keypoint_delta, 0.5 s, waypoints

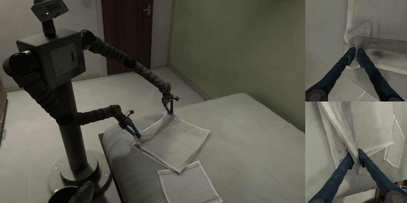R -55 1075 1098, 67 69 -26, 56 -71 -43, 2. L 198 1075 1393, 27 96 0, -65 18 -74, 3. Camera 1717, 3 57 82, 100 -4 0

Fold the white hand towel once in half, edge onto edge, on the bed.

R540408469503497499498503503 L539410469497501498503499505
